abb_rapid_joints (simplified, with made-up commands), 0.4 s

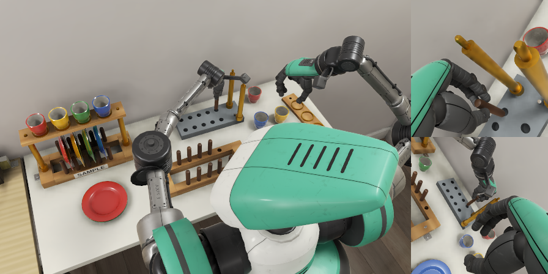R joints 70 71 -17 127 96 -98 23, 379 -239 1164, 0 0 -100, 88 48 0, 36, tips 15 22 124, 24 72 125, 7 72 125, -10 40 66, -22 39 59. L joints 97 -3 -91 51 73 -56 30, 636 -140 954, -1 0 -100, -87 50 0, 6, tips 14 -37 124, 24 -57 126, 6 -58 125, -10 -40 62, -21 -40 56. Torso joints 237. Base. Camera -208 277 1946, 55 -25 -80, -39 -92 2
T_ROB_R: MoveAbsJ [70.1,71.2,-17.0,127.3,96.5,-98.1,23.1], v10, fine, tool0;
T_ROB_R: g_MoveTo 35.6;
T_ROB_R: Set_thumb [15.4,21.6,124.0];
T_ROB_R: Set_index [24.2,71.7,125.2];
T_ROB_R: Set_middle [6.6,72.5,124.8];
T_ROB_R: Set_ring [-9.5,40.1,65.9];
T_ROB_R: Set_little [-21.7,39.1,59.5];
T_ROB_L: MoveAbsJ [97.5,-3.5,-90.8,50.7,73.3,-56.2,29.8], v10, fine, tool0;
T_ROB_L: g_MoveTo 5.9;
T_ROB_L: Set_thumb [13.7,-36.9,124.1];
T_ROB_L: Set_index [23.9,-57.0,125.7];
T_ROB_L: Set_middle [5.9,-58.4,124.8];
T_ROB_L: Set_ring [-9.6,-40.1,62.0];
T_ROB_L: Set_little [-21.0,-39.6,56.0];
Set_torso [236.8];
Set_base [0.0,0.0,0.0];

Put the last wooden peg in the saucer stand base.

T_ROB_R: MoveAbsJ [70.2,71.2,-17.0,127.2,96.6,-98.2,23.1], v10, fine, tool0;
T_ROB_R: Set_thumb [15.3,21.7,124.0];
T_ROB_R: Set_middle [6.6,72.5,124.7];
T_ROB_R: Set_ring [-9.6,40.3,65.9];
T_ROB_R: Set_little [-21.5,39.4,59.4];
T_ROB_L: MoveAbsJ [101.6,11.3,-91.4,80.9,68.5,-62.6,46.1], v400, fine, tool0;
T_ROB_L: g_MoveTo 0.0;
T_ROB_L: Set_thumb [15.8,-47.3,121.2];
T_ROB_L: Set_index [22.8,-51.4,123.8];
T_ROB_L: Set_middle [6.0,-54.9,123.4];
T_ROB_L: Set_ring [-9.5,-40.6,57.8];
T_ROB_L: Set_little [-20.9,-40.1,53.2];
